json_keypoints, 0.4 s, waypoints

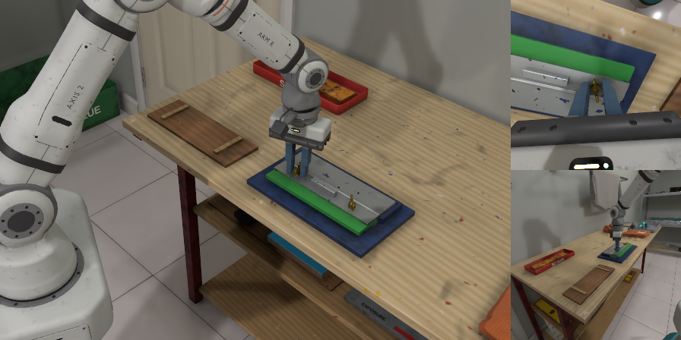R 585 68 814, -1 0 -100, -69 73 0, 19. Base. Camera 139 -825 1586, 29 73 -62, 93 -37 1
{"arm": {"points": [585.9, 68.3, 934.2, 598.4, 54.0, 814.1, 571.8, 82.2, 814.3]}, "base": [0.0, 0.0, 0.000]}

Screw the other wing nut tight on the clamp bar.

{"arm": {"points": [599.2, 55.2, 955.2, 605.5, 47.8, 835.2, 591.8, 62.3, 835.2]}, "base": [0.2, 0.0, 0.000]}
